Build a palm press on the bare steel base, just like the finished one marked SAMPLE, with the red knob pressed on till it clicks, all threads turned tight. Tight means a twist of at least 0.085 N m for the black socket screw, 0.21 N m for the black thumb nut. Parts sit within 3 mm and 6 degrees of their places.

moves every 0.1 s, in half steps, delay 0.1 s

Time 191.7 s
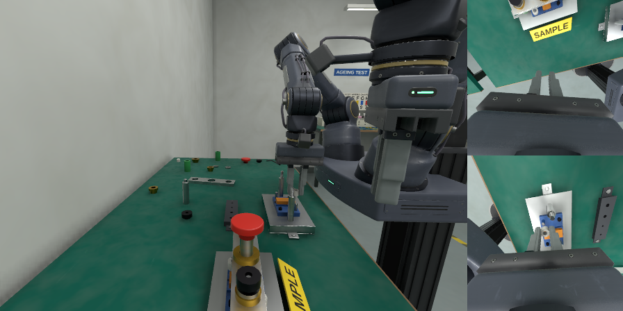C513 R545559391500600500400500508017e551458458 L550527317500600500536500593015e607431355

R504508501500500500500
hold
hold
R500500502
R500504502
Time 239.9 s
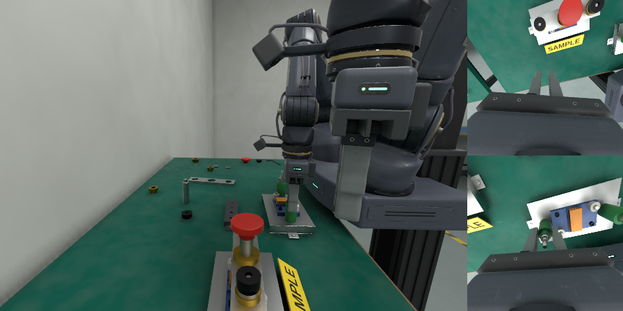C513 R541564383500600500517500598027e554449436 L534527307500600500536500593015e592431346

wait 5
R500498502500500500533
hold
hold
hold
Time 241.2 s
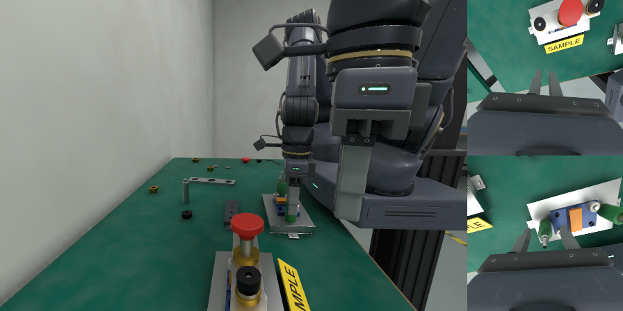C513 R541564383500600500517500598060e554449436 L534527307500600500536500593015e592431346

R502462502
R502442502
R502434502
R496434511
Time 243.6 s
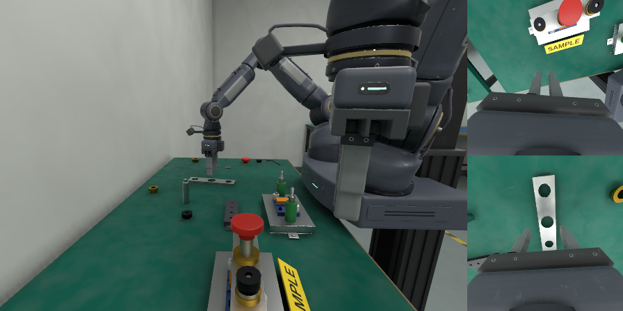C513 R483568462500600500517500598060e533454489 L534527307500600500536500593015e592431346

hold
R502500502500498500500
R502498500
hold
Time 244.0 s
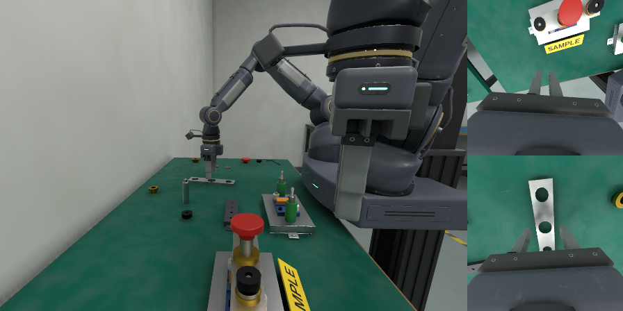C513 R482571462500600500516500599060e530456489 L534527307500600500536500593015e592431346

hold
hold
R502512502
R502526502
R502530502
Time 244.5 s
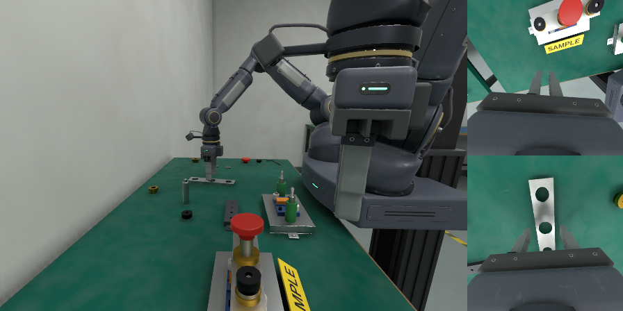C513 R482574462500600500516500599060e529458488 L534527307500600500536500593015e592431346

R502526502
R502514502
hold
hold
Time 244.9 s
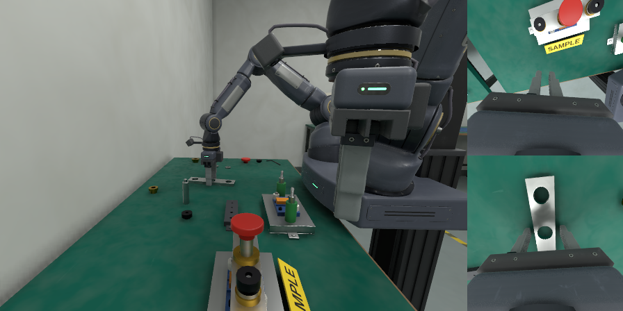C513 R482577463500600500516500599060e528460488 L534527307500600500536500593015e592431346

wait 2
R502498500500500500460
R502498500500500500460
R502498502500500500460
hold
R502500502500500502460
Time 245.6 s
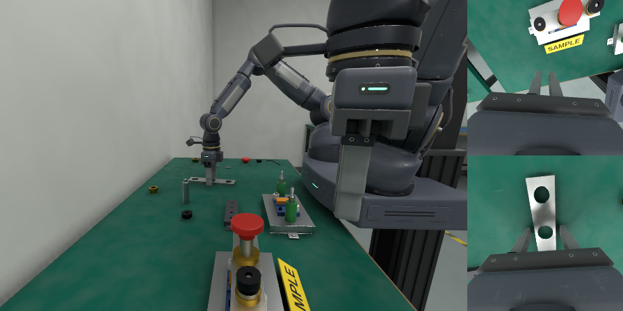C513 R482577462500600500516500599046e528460488 L534527307500600500536500593015e592431346

R500500502500500502460
R500500502500500500490
R500500502500500500490
R502500502500500500490
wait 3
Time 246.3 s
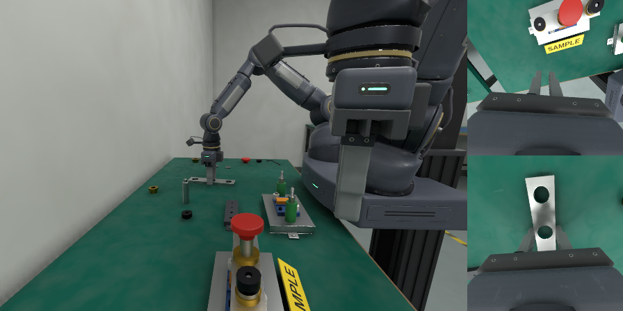C513 R482577463500600500516500599041e528460488 L534527307500600500536500593015e592431346

hold
R504478499500498500500
R509456494500494500500
R520446478500482502500
R536450463500472500500
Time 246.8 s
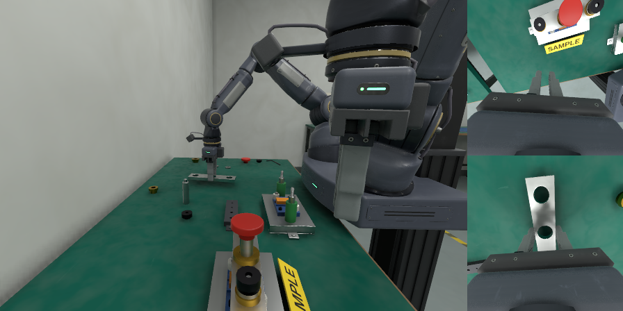C513 R483572462500600500513500599041e530457488 L534527307500600500536500593015e592431346

R545458455500464500500
R547468453500462500500
R547472453500462500500
R547472453500462500500
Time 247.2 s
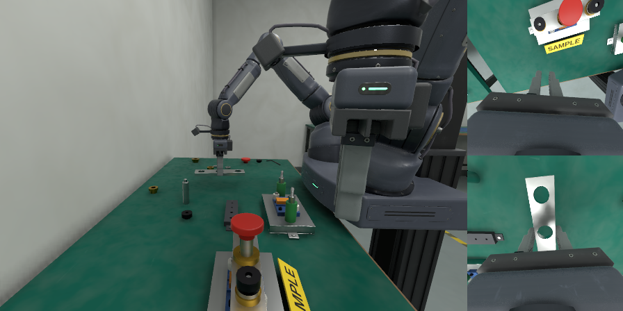C513 R492564452500600500487500599041e535450486 L534527307500600500536500593015e592431346

R547472455500462500500
R547474455500462498500
R547472453500462500500
R547472453500464500500e511488496
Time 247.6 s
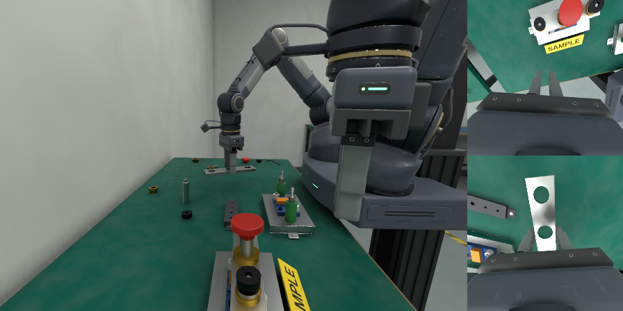C513 R502559442500600500459500591041e539446484 L534527307500600500536500593015e592431346

R547472455500464500500e509490496
R545472457500462500500e511490492
R547472453498462500500e512490488
R547474453500464498500e512492486
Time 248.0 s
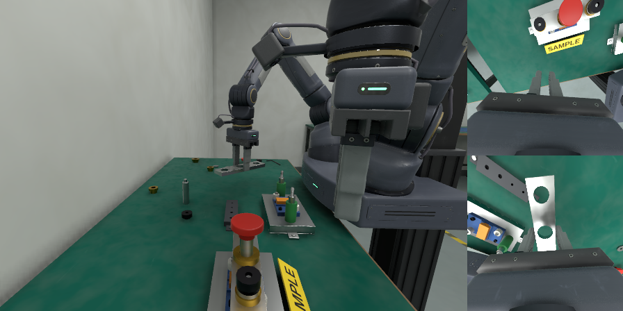C513 R511553432499600501436499577041e542443482 L534527307500600500536500593015e592430345

R547472455500462500500
R547472455500462500500
R547472453498462500500
R547476455500462500500
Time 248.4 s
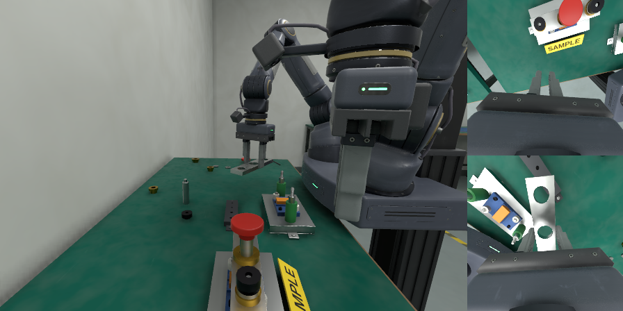C513 R522547420500600500415500553041e545441478 L534527307500600500536500593015e592431346

R547478455500462500500
R547480455500464500500
R545482455500464498500
R547486455500462498500
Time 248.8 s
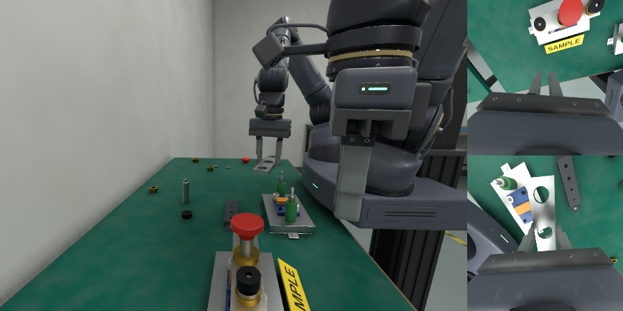C513 R531543411500600500405499531041e546441475 L534527307500600500536500593015e592431346

R547492455500462500500
R545500457498464500500
R531516470498474500500
R516530485500488500500
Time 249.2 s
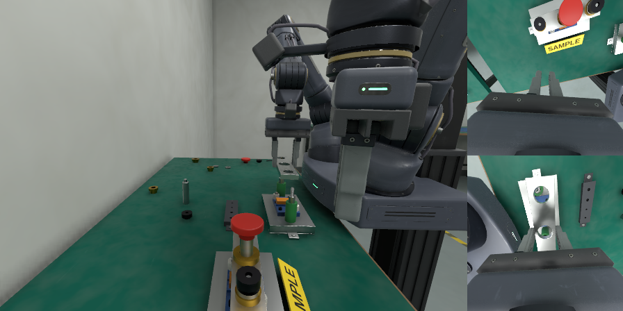C513 R540543401500600500400500504041e545442468 L534527307500600500536500593015e592431346

R507524495500496500500
R504508499
hold
hold
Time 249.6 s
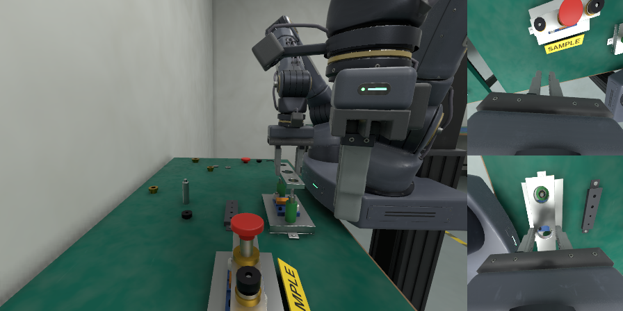C513 R541547400500600500400500500041e544444464 L534527307500600500536500593015e592431346

hold
R500502502
R500506502
R503508504
R502508502
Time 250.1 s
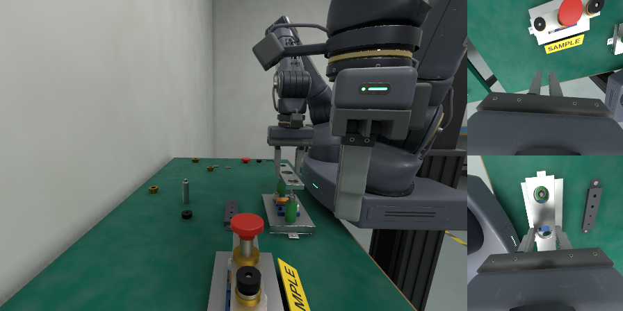C513 R541548400500600500400500501041e543444464 L534527307500600500536500593015e592431346

R502508502
R502508502
R502508502
R502508502
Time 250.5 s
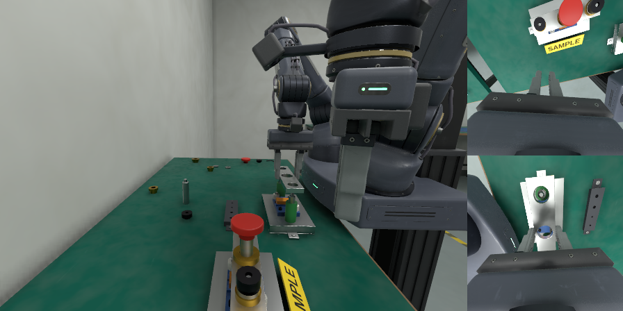C513 R541551400500600500400500501041e543445463 L534527307500600500536500593015e592431346

R502508502
R502508502
R500508502
R500508502
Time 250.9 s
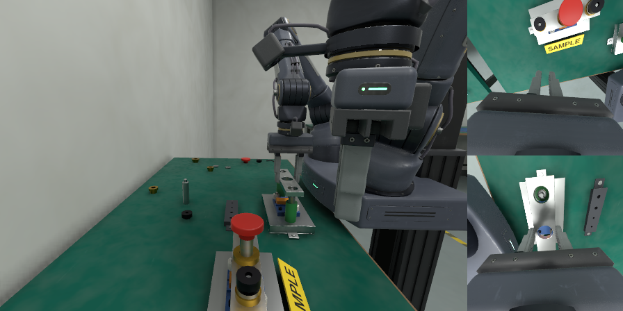C513 R541553400500600500400500501041e542446462 L534527307500600500536500593015e592431346

R502508502
R502508502
R502508502
R502508502
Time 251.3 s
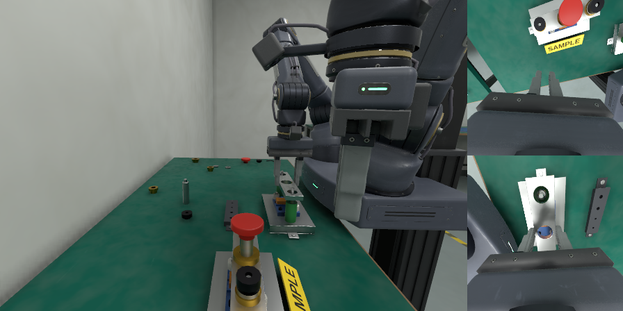C513 R541556400500600500400500501041e541447460 L534527307500600500536500593015e592431346

R502508502
R502508502
R502508502
R500508502
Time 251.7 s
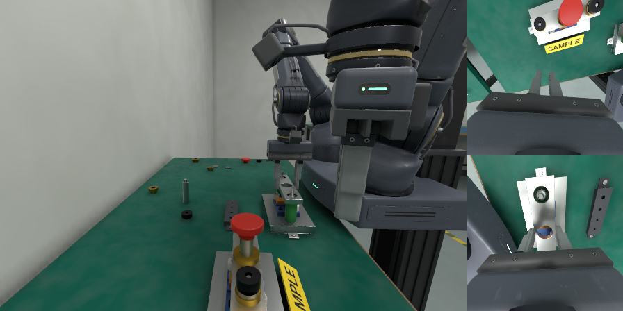C513 R541558400500600500400500501041e541448459 L534527307500600500536500593015e592431346

R500504502
hold
hold
R502500502500500500510
R502500502500500500509
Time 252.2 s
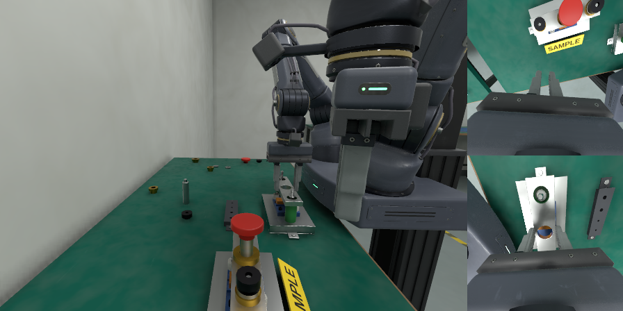C513 R541559400500600500400500501041e541448459 L534527307500600500536500593015e592431346

hold
hold
R501488504
R501468504
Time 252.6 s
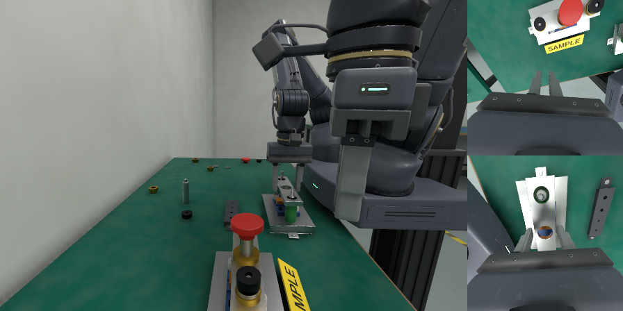C513 R541558400500600500400500501050e541448459 L534527307500600500536500593015e592431346

R494450513500502500500
R480442534500506500500e510476557
R466448559500508500500e509476574
R453462577500510500500e510480579
